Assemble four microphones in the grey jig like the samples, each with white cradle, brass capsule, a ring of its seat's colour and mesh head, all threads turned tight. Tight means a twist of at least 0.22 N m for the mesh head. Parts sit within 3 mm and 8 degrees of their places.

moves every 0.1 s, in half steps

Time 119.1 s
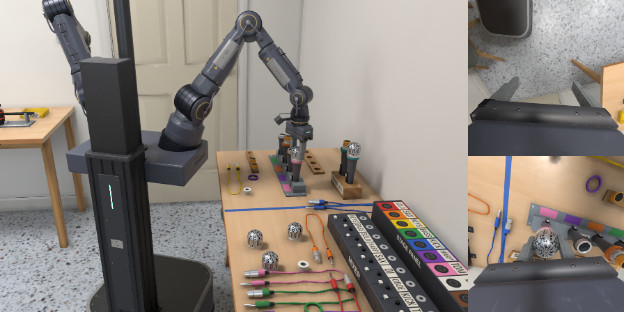C522 R562648607500600500467500594045e516533636 L333613723500600500404500527110e340519654

R499500498500616500500e507524547
R499500498500616500500
R499500498498616501500
R499500498498616501500
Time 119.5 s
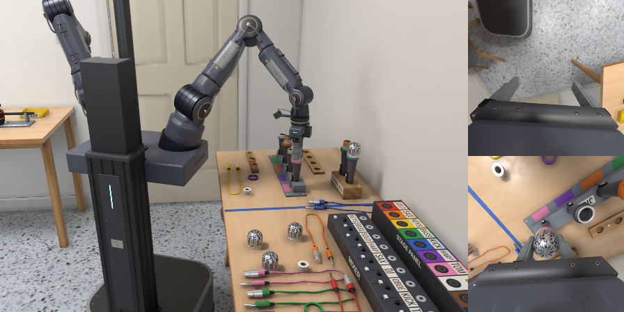C522 R562648607500600500548500588045e517538645 L333612724500600500404500527110e340519654

R499500498500614500500e509536549
R499500498500618500500
R498500500498616501500
R498500500498616501500
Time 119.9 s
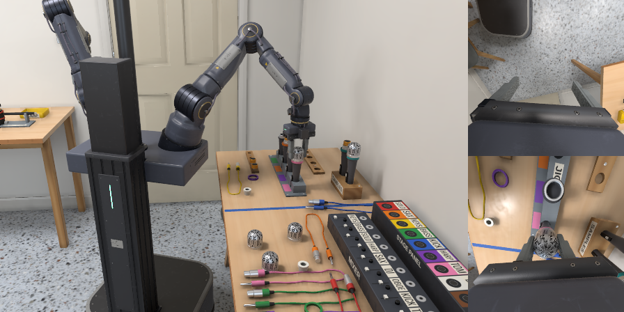C522 R562648607500600500597500523045e518545655 L333612724500600500404500527110e340519654

R499500498500614500500e505538538
R499500498500616500500
R499500498500614500500
R499500498500614500500e505540530
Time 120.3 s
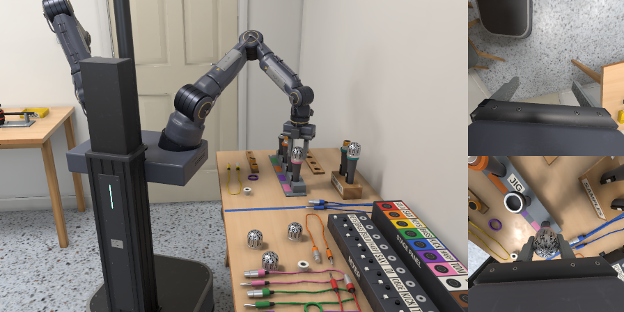C522 R562648607500600500582500443045e519553661 L333612724500600500404500527110e340519654

R499500498500614500500
R498500500500618500500
R498500500500612500500e505538524
R498500500500596500500
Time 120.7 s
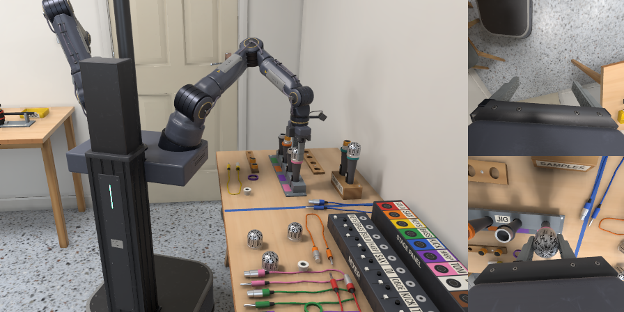C522 R562648607500600500515500401045e520561667 L333612724500600500404500527110e340519654

R498500500502580500500
R498500500502560500500
R498500500502548500500
R500500500502542500500e505518505
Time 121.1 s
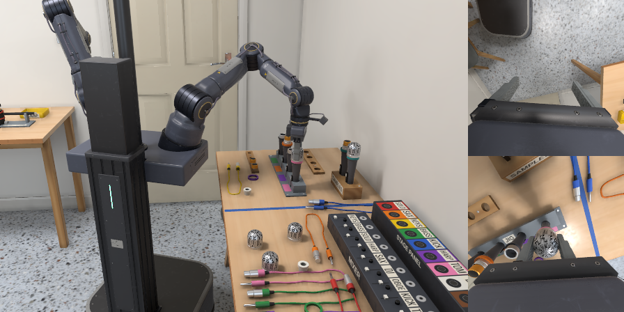C522 R562648607500600500470499405045e521564669 L333612724500600500404500527110e340519654

R500500500502540500500
R500500500500528500500
hold
hold
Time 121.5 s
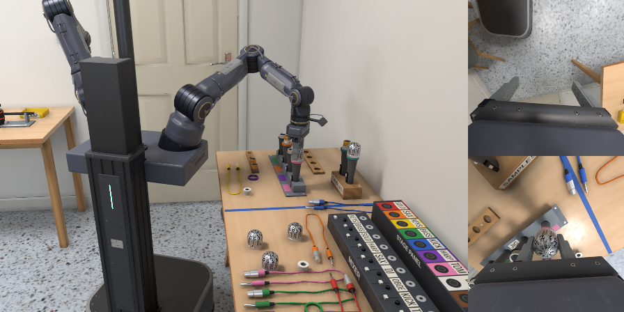C522 R562648607499600500455499411045e521567670 L333612724500600500404500527110e340519654

R500498500500498500500
R502496499500492500515
R502496499500492498500
R500496498
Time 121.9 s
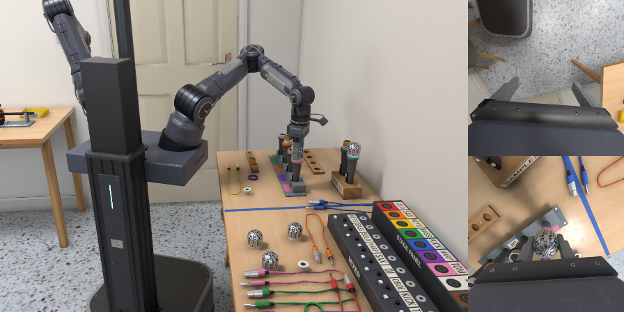C522 R562648607499600500458499409045e521566669 L333612724500600500404500527110e340519654

hold
hold
hold
hold
hold
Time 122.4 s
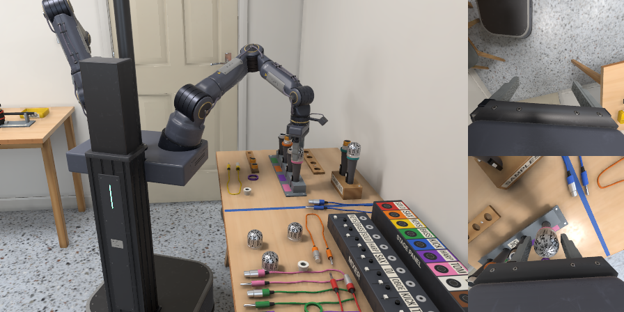C522 R562648607500600500458500409060e521566669 L333612724500600500404500527110e340519654

R499484498500494500500
R499464498500484500500
R500436500500466500500
R498424493502450500500
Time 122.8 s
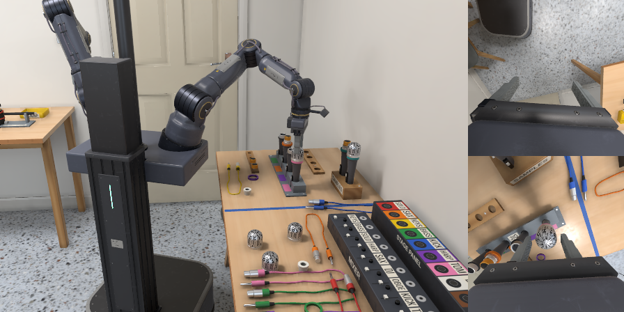C522 R562639607500600500474500403060e519561669 L333612724500600500404500527110e340519654

R494440466502442500500e495452470
R489472434500442502500e520468453
R486506412500440502500e535478439
R485524402500436500500e544480422
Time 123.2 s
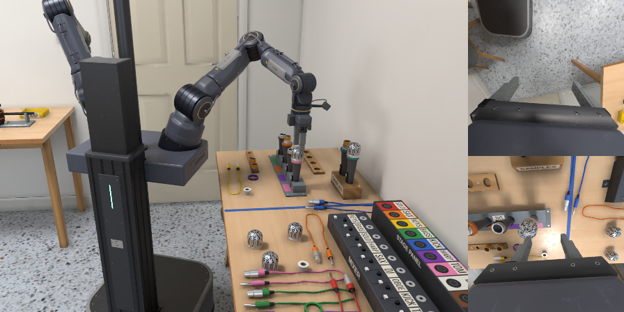C522 R560635593499600500518500402060e521553659 L333613724500600500404500527110e340519654

R482534397500432500500e545486414
R482534397500432500500e546494412
R482534395500432500500e545502408
R483532393500432498500e541506405
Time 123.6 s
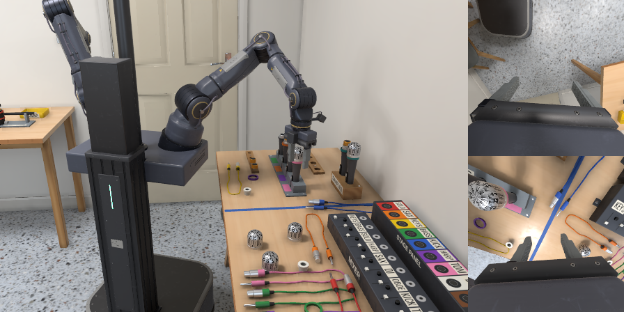C522 R557642572499600500561500421060e531551641 L333612724500600500404500527110e340518654

R482532395500432498500
R484532397500432500500
R484532397500434500500
R482534395498432500500
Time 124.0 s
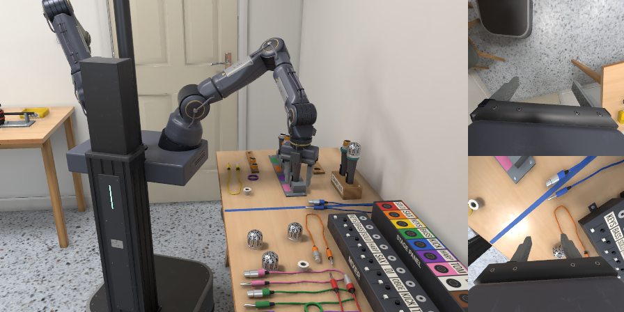C522 R554649550499600501591501459060e538555621 L333612723500600500404500527110e340518654

R482534395499432498500e520538408
R482534397500432500500e515544411
R481534401500436500500e509544410
R484532414500442500500e505542421
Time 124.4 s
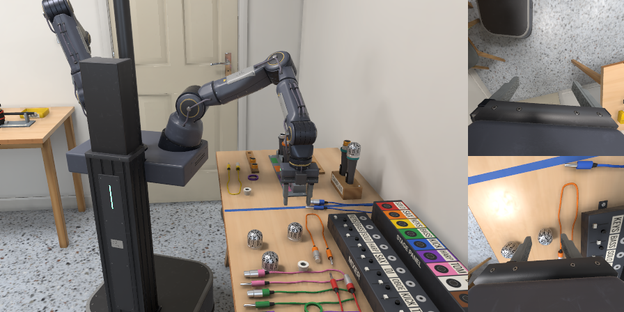C522 R550657529499600500600501504060e541563601 L333612723500600500404500527110e340519654

R489532442500458500500
R495530470498472500500
R498518491
R498504500500496498500
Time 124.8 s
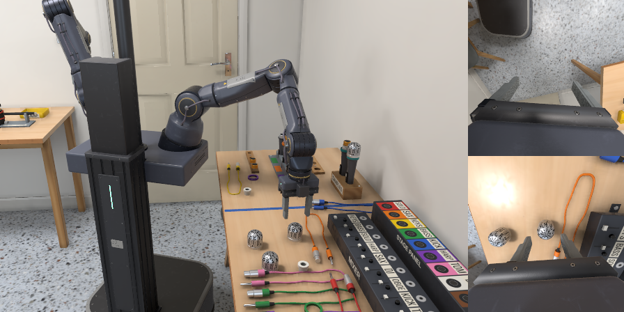C522 R549662523500600500598500522060e542569593 L333612723500600500404500527110e340519654

R498498500
R498498500500500500500
hold
hold
hold
